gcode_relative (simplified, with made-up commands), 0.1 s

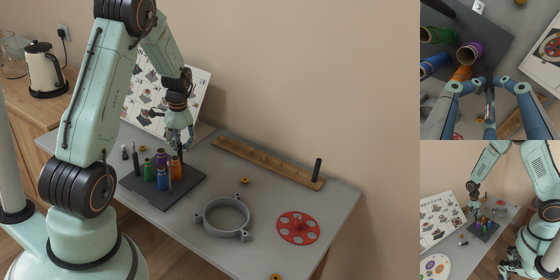R 417 116 96, 0 0 -100, 100 -4 0, 14, tips 0 -16 146, 12 7 146, -13 7 146. Base. Camera -310 -558 847, 64 48 -59, 61 -79 1

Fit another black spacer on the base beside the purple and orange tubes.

G91 G1 X0.0 Y0.0 Z0.0 A0.0 B0.0 C0.0 S21.2
M100 (thumb) 0.0 -2.8 0.2
M100 (index) 1.6 0.3 0.3
M100 (middle) -2.5 1.3 0.2
